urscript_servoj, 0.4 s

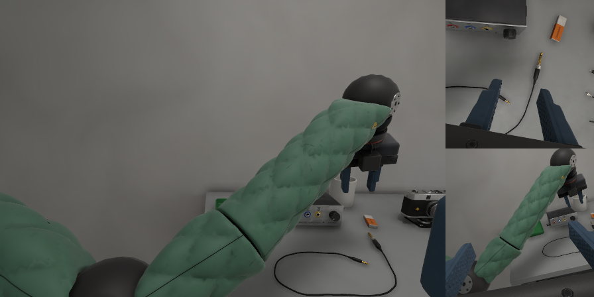R joints 53 36 -35 104 122 -57 138, 781 -66 328, 0 100 -7, 100 0 -5, 110. L joints 64 -15 34 74 127 100 -135, 1005 394 168, 24 32 -92, 96 -22 17, 43. Torso joints 580. Camera 675 -92 356, 4 98 -22, 100 -3 3
servoj([0.9286, 0.6370, -0.6054, 1.8157, 2.1245, -0.9919, 2.4064]) # right
rq_move(0) # right
servoj([1.1119, -0.2581, 0.5867, 1.2853, 2.2246, 1.7428, -2.3606]) # left
rq_move(155) # left
set_torso([0.580])

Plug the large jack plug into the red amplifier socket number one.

servoj([1.1538, -0.2103, 0.6061, 1.0278, 2.2242, 1.6531, -2.2497]) # left
